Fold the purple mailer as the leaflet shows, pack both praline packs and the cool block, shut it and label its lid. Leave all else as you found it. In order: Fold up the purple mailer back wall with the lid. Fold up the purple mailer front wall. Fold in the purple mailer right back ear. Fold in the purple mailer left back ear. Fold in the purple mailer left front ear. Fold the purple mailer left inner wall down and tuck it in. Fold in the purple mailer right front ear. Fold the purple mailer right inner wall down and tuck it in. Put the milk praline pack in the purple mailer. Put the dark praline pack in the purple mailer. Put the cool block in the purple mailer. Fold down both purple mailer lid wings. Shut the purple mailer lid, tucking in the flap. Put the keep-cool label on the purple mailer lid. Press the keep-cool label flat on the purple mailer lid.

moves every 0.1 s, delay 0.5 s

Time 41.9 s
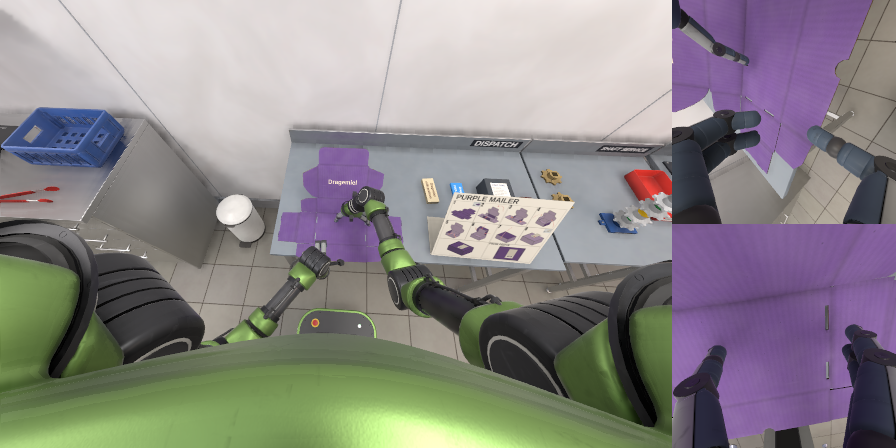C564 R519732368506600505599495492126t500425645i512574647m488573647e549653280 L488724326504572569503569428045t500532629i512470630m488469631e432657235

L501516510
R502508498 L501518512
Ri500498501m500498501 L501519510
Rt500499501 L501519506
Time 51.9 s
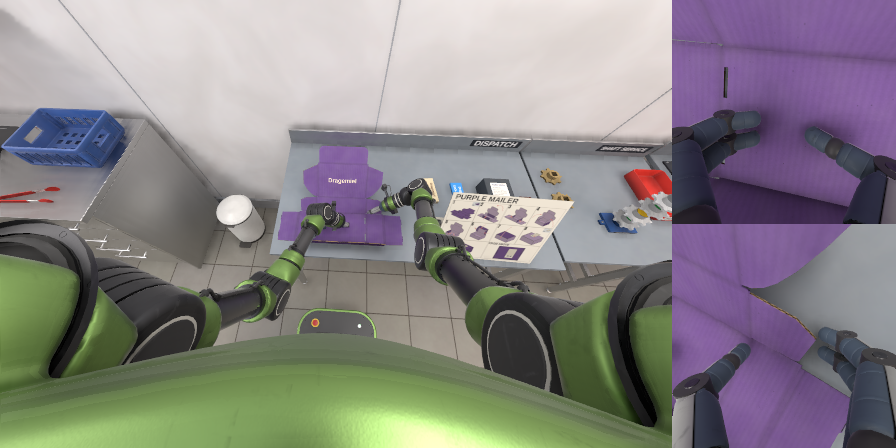C564 R549732385472589536586507550075t500454646i512545647m488545647e565643299 L495739366485596525599516498042t500529627i512470630m488469631e454657276

R466502498510500506500m500493501 Lt500511506
R466502498514500509500i500498500m500492501 Lt500513506
R469501498514500509500m500492501 Lt500514506
R477501492510493508500m500491501 Lt500516506
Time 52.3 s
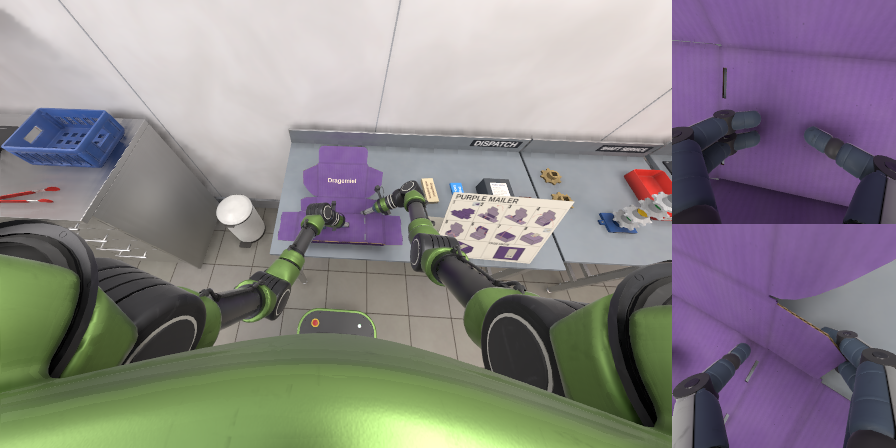C564 R541733386471588537586506551077t500454646i512546647m488549646e562643299 L495740366486596525599515498041t500528627i512470630m488469631e454657276

R487501486505486505500i500496501m500491501 Lt500517506
R498496486502481503500i500496501 Lt500518506
R504493485501479502500m500501500 Lt500518506
R504493485504484505500i500495501m500503500 Lt500519506
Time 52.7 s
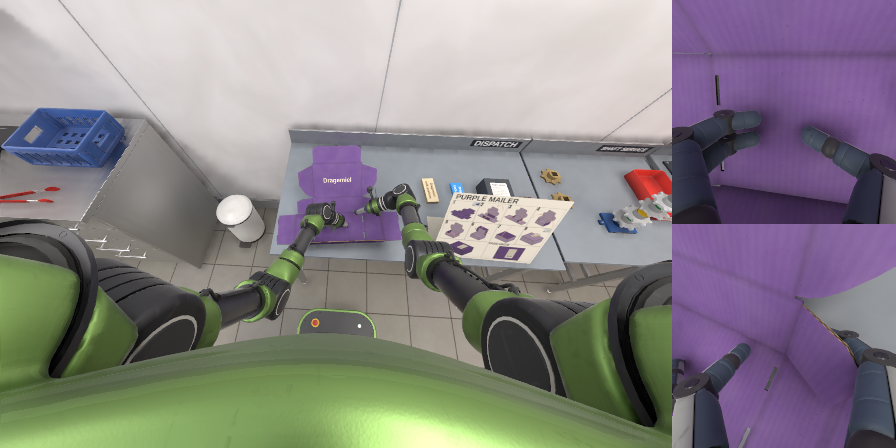C564 R532732387467583545586506551078t500454646i512547646m488551646e559646295 L494740366485596525599516498039t500525627i512470630m488469631e454657276

R503493486508491508500i500494500 Lt500520506
R501495487511497511500i500493500 Lt500520506
R500496489513499512500i500493500 Lt500519505
R501499491514497507500i500494500
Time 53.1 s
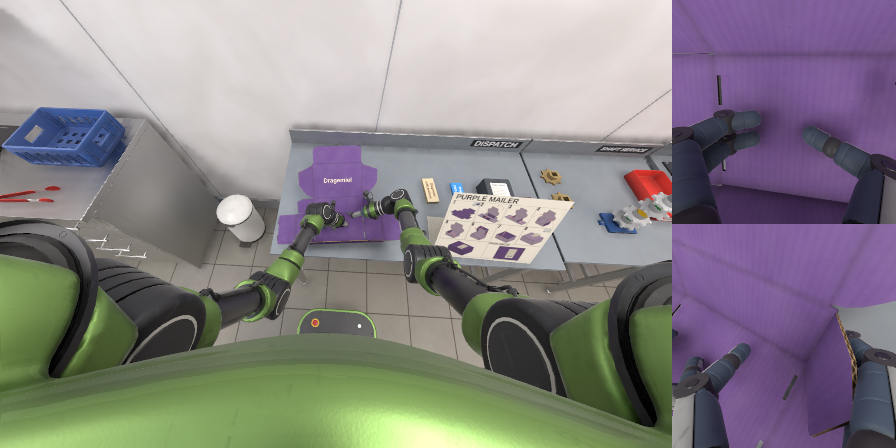C564 R527732384457577548579506561075t500453646i512549647m488543647e559647294 L495739367486596525599515498041t500527628i512470630m488469631e455657277

R502501493515494501500m500495500
R503504493516491496500m500494500 Lt500517505
R504505494517490493500m500493500
R504506494517489492500 Lt500516505
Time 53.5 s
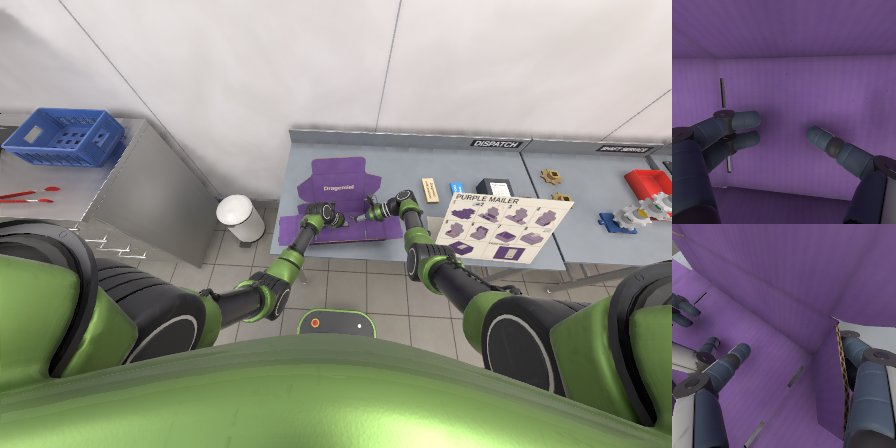C564 R527729380446570547570506571078t500453646i512547647m488549647e561647293 L495739367486596525599515498045t500531629i512470630m488469631e454657276

R504506494517489492500i500498499m500493499
R504506493517489492500m500493499 Lt500515505
R504506493516490492500m500493499
R503507494512493494500i500496500m500493500
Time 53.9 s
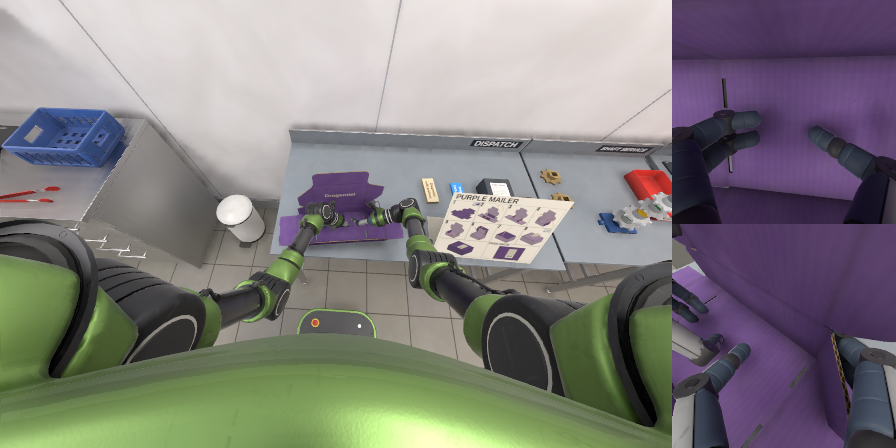C564 R528729378441559554566497575076t500453646i512544647m488550647e562649289 L495739367486596525599515498046t500533629i512470630m488469631e455657276

R501508495i500495500 Lt500514505
R499509496i500494500
R499509497i500493500
R499508497m500493501 Lt500513505
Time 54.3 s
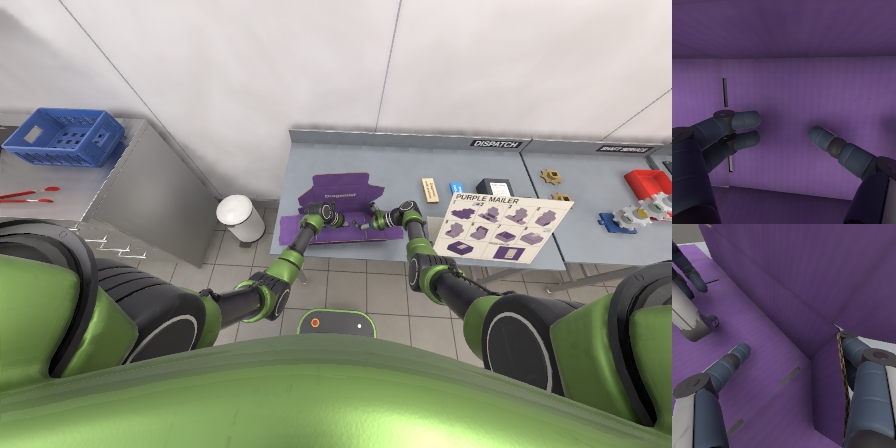C564 R529731377439554558555477580076t500453646i512547646m488547646e562650287 L495739366487596525599514498046t500533629i512470630m488469631e454657276

Ri500491501 Lt500512505
hold
Rt500499500i500490501
Ri500490500 Lt500511504
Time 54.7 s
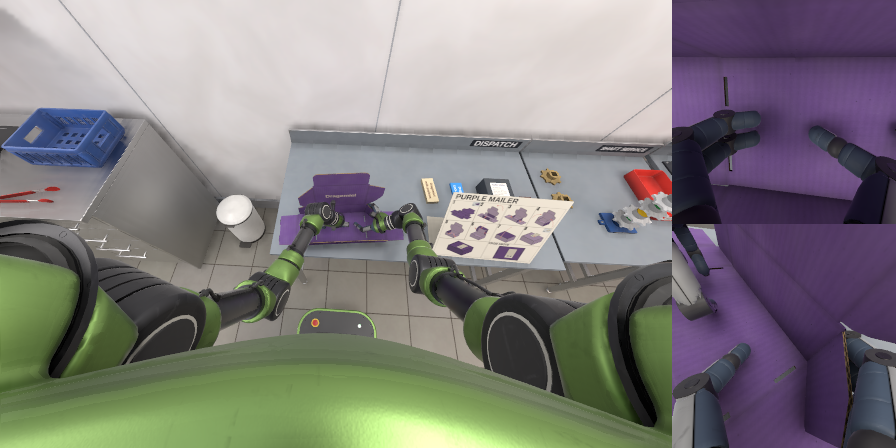C564 R530733376438551560549466580077t500453646i512549646m488547646e562650287 L495739366487596525599514497047t500533630i512470630m488469631e454657276

hold
Ri500490500 L498505498t500510504
L498495498
Ri500490500 L490488493500500501500
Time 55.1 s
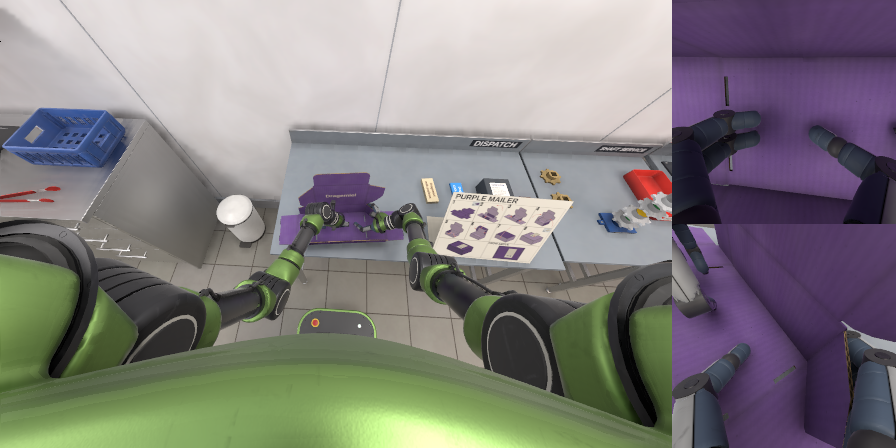C563 R530733377438551560549466580077t500453646i512548647m488546646e563650289 L495739367487596525599514498047t500533630i512470630m488469631e455657277

R498507495i500490500 L475483485502500498500t500508503
L461477479505500494500t500499499
L453471477508500492500t500491496
L454464485511500491500t500490496
Rm500495500 L459458496513499492500
L464454509515499494500
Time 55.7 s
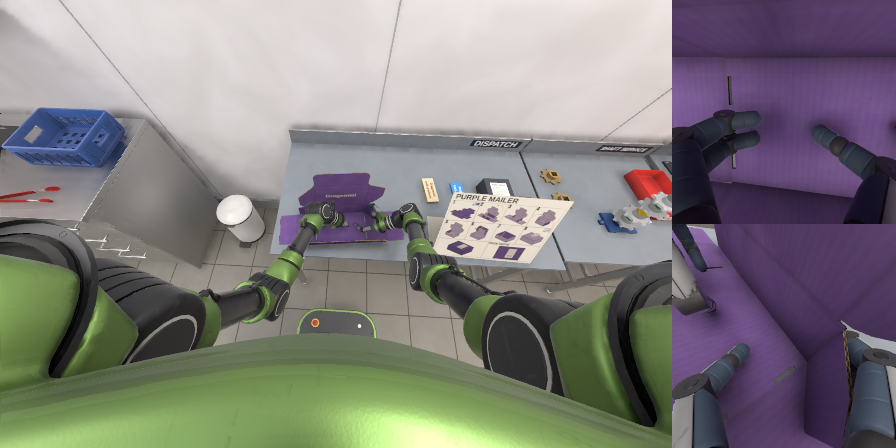C564 R530733377437551559549467580076t500453646i512547646m488545647e562650288 L494737366486596525599515498053t500540633i512470630m488469631e454657275

Rm500496500 L467453518516498496500
Rt500501500 L469453524517497498500
L469454526516497499500
L470461529513497499500
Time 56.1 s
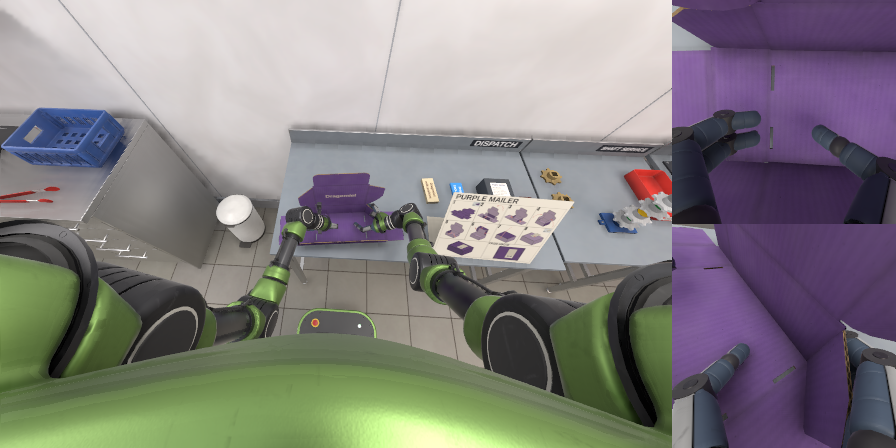C564 R530733376437551559549467581076t500453645i512546646m488545647e562650288 L481729360494595532600507498049t500535631i512470630m488469631e447660260

L472473531509498500500
Rm500496500 L476485536
L481493540
L486499543
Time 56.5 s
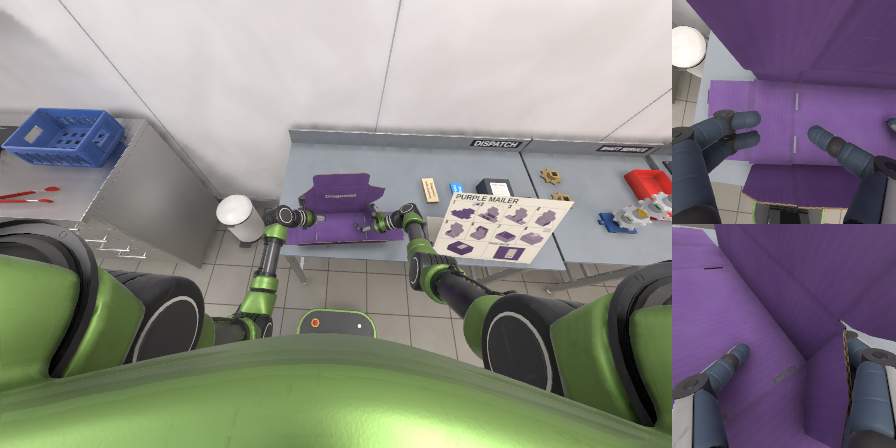C564 R530733376437551559549467581076t500453645i512546646m488545647e562650288 L470714365499588547600501501046t500532630i512470630m488469631e445660252

Rm500497500 L492503545500500500500
L497504530
L501502503t500499499
L504499477
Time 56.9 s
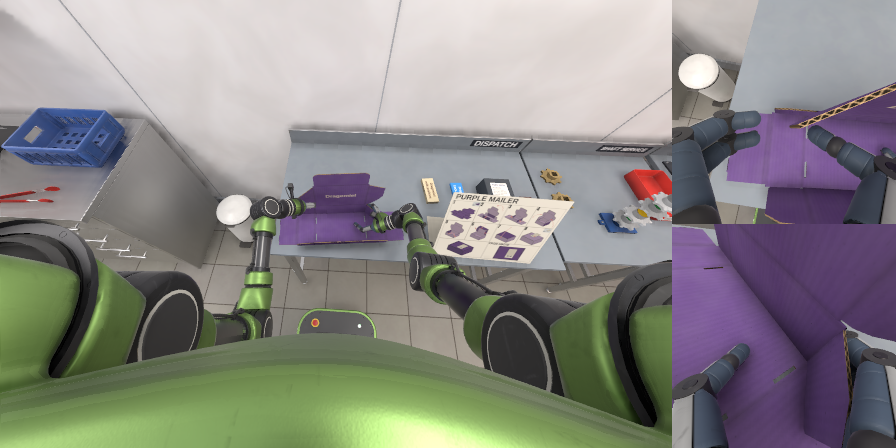C564 R530733376437551559549467581076t500453645i512546646m488545647e562650288 L461704375498582557600500503046t500532630i512470630m488469631e445660256

L505496462
L498501462501505506500
L484512472503513516500
L475524484506522524500t500501501
